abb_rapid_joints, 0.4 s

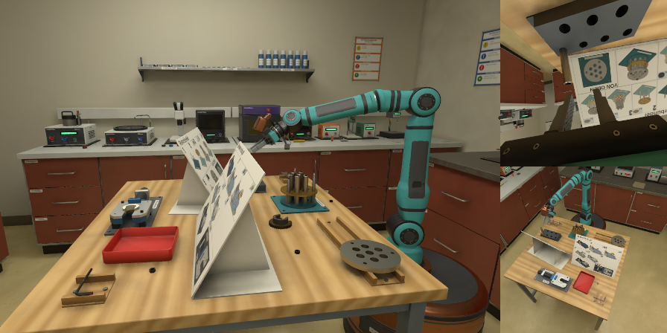R joints 1 -5 109 32 26 -39, 777 36 1014, 78 22 -58, -27 96 0, 34. Base. Camera 587 1414 1262, 15 -96 -23, -99 -15 0
MoveAbsJ [1.3,-4.7,108.7,32.1,26.3,-39.3], vmax, fine, tool0;
g_MoveTo 33.7;
Set_base [0.0,0.0,0.0];

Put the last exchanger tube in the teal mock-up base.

MoveAbsJ [2.4,0.7,108.5,36.7,20.7,-43.5], vmax, fine, tool0;
g_MoveTo 36.7;
Set_base [-0.1,-0.1,0.0];
